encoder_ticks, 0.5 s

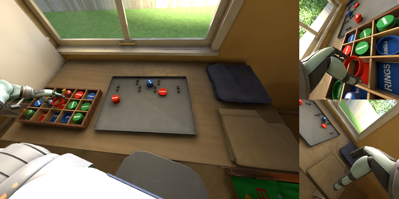R joints 88 147 -62 138 149 -66 10, 298 -362 342, -1 0 -100, 92 39 -1, 81, tips 13 -10 103, 18 89 104, 3 90 105. L joints -21 73 29 63 142 -88 -55, 283 676 71, 0 0 -100, -84 54 0, 41, tips 13 -3 105, 13 -75 106, 5 -37 53. Torso joints 202. Camera 156 27 550, 51 22 -83, 32 -95 -6
3047,3716,1348,3613,3743,1295,2158,81,13,-10,103,18,89,104,3,90,105,1810,2877,2383,2763,3665,1043,1424,41,13,-3,105,13,-75,106,5,-37,53,202

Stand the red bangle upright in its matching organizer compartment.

3047,3716,1348,3613,3743,1295,2158,81,13,-10,103,18,89,104,3,90,105,1819,2870,2375,2755,3657,1045,1415,26,13,-12,105,13,-66,106,5,-37,53,202
